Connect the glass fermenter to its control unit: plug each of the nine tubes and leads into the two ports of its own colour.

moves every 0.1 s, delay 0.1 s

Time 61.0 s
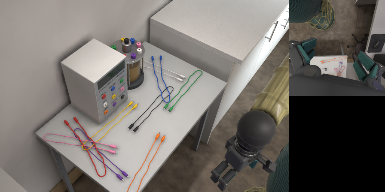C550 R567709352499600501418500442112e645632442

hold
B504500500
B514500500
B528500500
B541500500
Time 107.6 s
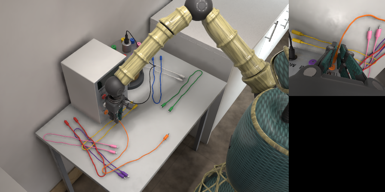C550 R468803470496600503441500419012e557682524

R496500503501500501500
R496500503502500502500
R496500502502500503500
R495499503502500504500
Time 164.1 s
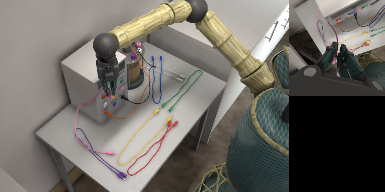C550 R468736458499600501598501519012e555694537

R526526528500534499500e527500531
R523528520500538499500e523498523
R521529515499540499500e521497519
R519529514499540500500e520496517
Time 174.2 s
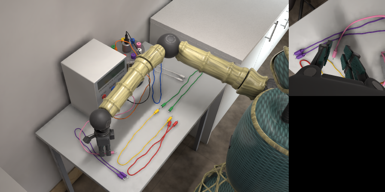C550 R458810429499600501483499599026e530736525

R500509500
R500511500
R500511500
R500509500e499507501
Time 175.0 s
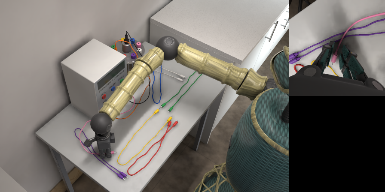C550 R458816429499600501483499599026e529739525

R500501500500500500475
hold
hold
hold
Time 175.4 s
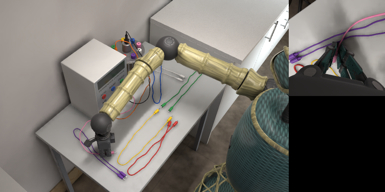C550 R458817429499600501483499599013e529739525

hold
hold
R512497502
R525493504
R535488508500501501500e513490523
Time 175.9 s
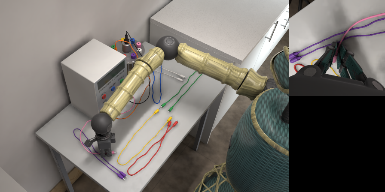C550 R460816429499600501483499599013e530739526

R539483514500502501500e518488530
R535474525500504504500e526479537
R530465535500506508500e534474543
R525462543500508511500e541474548
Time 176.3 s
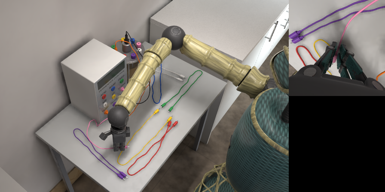C550 R476809436495600501486498599013e538732539

R522464548500509513500e545476547
R523469552501510514500e550480548
R525474554502511515500e552485546
R525477555503511516500e554488543
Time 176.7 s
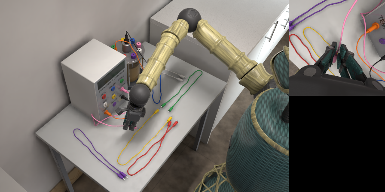C550 R487794456475597503500497600013e558722559

R524476555504511517500e555490539
R521473554504512517500e554494535
R518468554504512517500e554496531
R515465552505512517500e551495525
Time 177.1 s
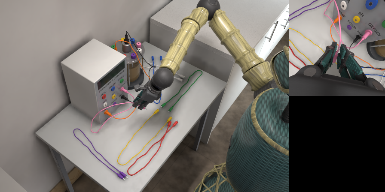C550 R497783480453587513517495598013e583718577

R513462552506513517500e548496521
R511460551507513517500e545498518
R509460551508513517500e541501515
R507460552509513517500e537503513
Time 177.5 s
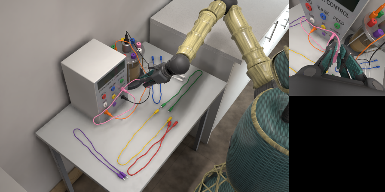C550 R504767502436571529536495593013e605717587

R503460553509513517500e533505511
R499461553510513518500e528506509
R495465555512514519500e522508508
R489469556513514520500e514509506
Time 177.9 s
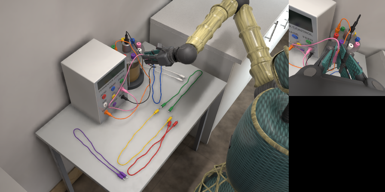C550 R506750525428549549554495584013e621719592

R484473555514513520500e507510504
R481482550514512519500e500511503
R482491543513510516500e495511502
R487500528509507511500e494509502
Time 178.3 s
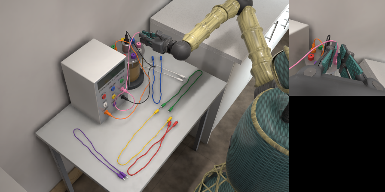C550 R500739548429517569569498572013e625724594

R493508514505504506500e495498499
R495512506503502504500e496481493
R496511505502502503500e496463487
R498512504e496462486
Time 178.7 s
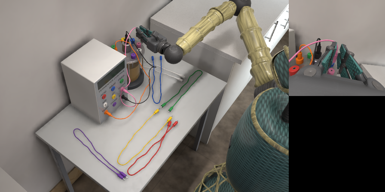C550 R497741556433502574574500567013e623722594

R499514502e495471488
R500513500e495481491
R500508500e496487493
Re498493496
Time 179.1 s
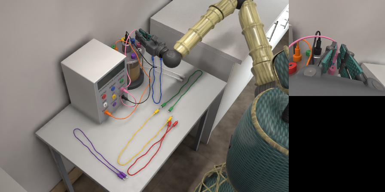C550 R496747557434500575575500566013e621710589

R500500499
hold
hold
hold
R501499500501500500500
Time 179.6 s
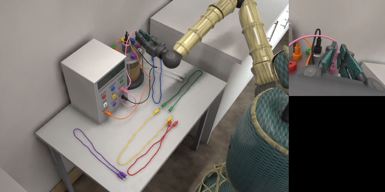C550 R496748557434501575575500566013e621708588

R501500501
R502501502
R502502502e502496498
R501503501e500492496
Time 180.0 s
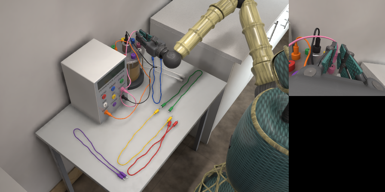C550 R497748558434500575575500566013e621708588

R500504500e498492496
R500505500e497493496
R500505500e497493496
R500505499e496494496
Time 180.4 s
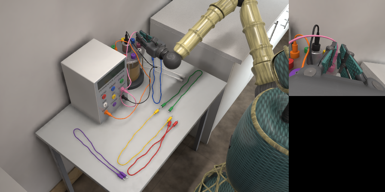C550 R497750559434500575575500566013e621705586

R500505499e497494496
R500505500
hold
hold
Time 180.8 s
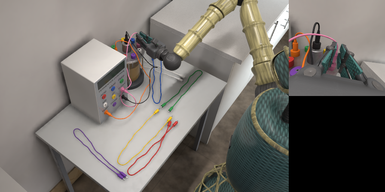C550 R497752558434499575575500566013e620702585

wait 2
R500502500
R500505500e496495496
R500506500e495492494
R500507500e495493495
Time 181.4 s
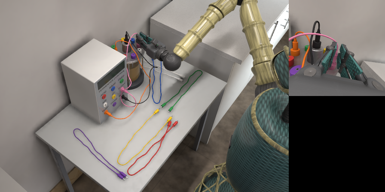C550 R497753558434499575575500566013e619702584

R500509500e496495496
R500510501e496496496
R500509501e496495496
R500511501e496495496
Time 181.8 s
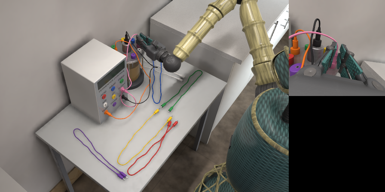C550 R497754558434498575575500566013e618699582

hold
hold
hold
R499506501
R499502501
